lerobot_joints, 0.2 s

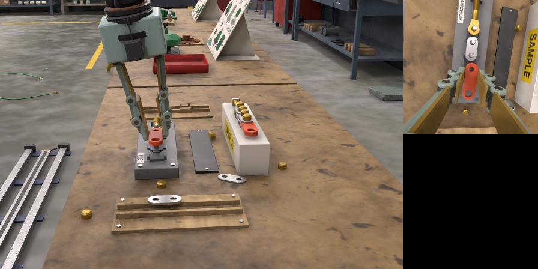R joints 4 37 116 21 20 -112, 766 -6 947, 16 12 -98, 99 -3 16, 29. Torso joints 150. Camera 784 -1058 1303, 8 94 -34, 100 -8 0
{"j1.pos": 3.8, "j2.pos": 36.6, "j3.pos": 115.6, "j4.pos": 21.4, "j5.pos": 20.3, "j6.pos": -112.5, "grip.pos": 17, "t1.pos": 150.4}

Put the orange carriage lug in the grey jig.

{"j1.pos": 3.3, "j2.pos": 36.9, "j3.pos": 115.5, "j4.pos": 18.8, "j5.pos": 19.8, "j6.pos": -109.7, "grip.pos": 10, "t1.pos": 150.5}
